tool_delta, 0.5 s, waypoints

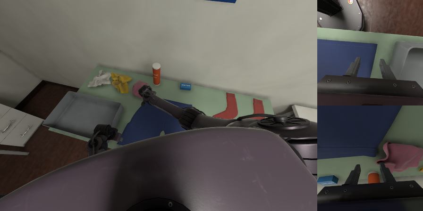R -65 747 497, 12 88 45, -97 0 25, 50. L -282 748 139, 0 100 0, -97 0 25, 50. Base. Head -15 62. Camera 846, 0 88 47, 100 0 0

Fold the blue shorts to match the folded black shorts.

R517501534 L500500538 B500500500 E501500
